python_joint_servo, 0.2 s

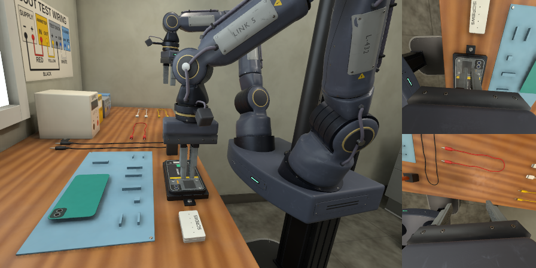R joints -1 0 -11 95 -20 81 -16, 370 -361 1037, 1 -1 -100, 14 -99 1, 80. L joints -9 27 6 109 -28 53 -63, 420 144 869, 0 0 -100, 99 -11 0, 7. Torso joints 437. Camera 550 571 1085, -33 -90 -27, -94 32 7
right.servo_j([-0.026, 0.003, -0.200, 1.656, -0.355, 1.421, -0.275])
right.gripper.move(0.080)
left.servo_j([-0.164, 0.467, 0.100, 1.902, -0.482, 0.927, -1.104])
left.gripper.move(0.007)
torso.move(0.437)

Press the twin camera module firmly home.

left.servo_j([-0.164, 0.467, 0.100, 1.899, -0.482, 0.929, -1.106])
left.gripper.move(0.008)
